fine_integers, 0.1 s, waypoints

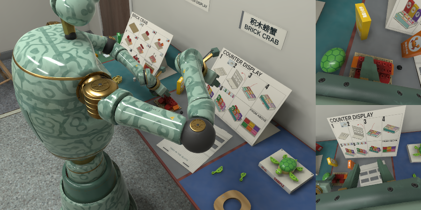R 509 -247 327, 69 12 -71, 17 -98 0, 44. L 510 57 55, 64 0 -77, 0 -100 0, 0. Base. Camera -123 -872 956, 39 64 -66, 85 -53 0
50853,-24701,32733,-28360,-2478,-11568,4444,50964,5733,5461,-29517,-45,-10712,0,0,0,0

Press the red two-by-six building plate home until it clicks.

50857,-24638,32680,-28362,-2483,-11568,4444,50931,5669,3201,-29453,-8,-10673,0,3,-24,3
